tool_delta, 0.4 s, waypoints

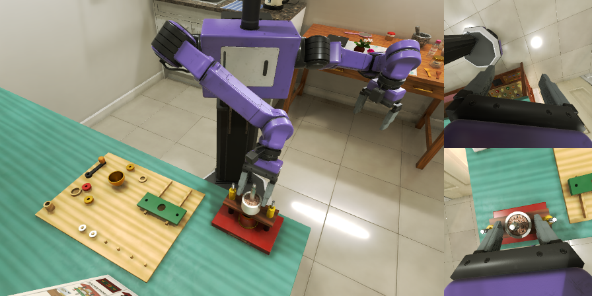R 100 597 429, -24 87 -44, -87 0 49, 66. L 511 502 685, 0 100 0, 50 0 -87, 94. Base. Camera 1553, 1 69 72, 100 -2 0

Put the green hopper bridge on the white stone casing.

R580551465482486537512 L499500499500501499500 B499500500
